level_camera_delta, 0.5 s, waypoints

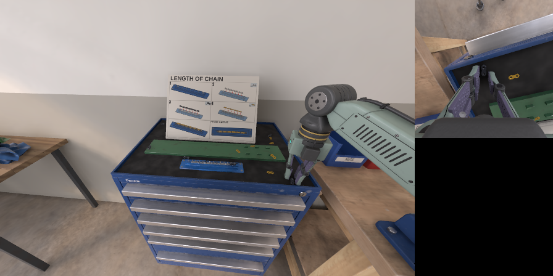R 279 342 315, 0 100 0, -93 0 38, 18. Base. Head 1 32. Camera 362, 0 54 84, 100 0 0

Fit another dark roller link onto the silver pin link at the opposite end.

R500501500500500500482
